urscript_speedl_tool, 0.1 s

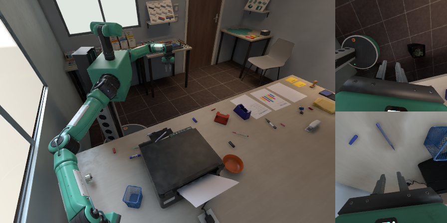R -182 772 118, 46 88 -5, 1 5 100, 33. L -7 680 1354, 1 100 0, 100 -1 -2, 26. Base. Camera 927, -1 67 75, 100 2 0

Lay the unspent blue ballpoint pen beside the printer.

speedl(in_tool([0.239, -0.027, 0.117, -0.01, 0.08, 0.31]), a=5) # right
rq_move(178) # right
speedl(in_tool([0.000, 0.000, 0.000, 0.00, 0.00, 0.00]), a=5) # left
rq_move(195) # left
set_base([0.000, 0.000, 0.00])
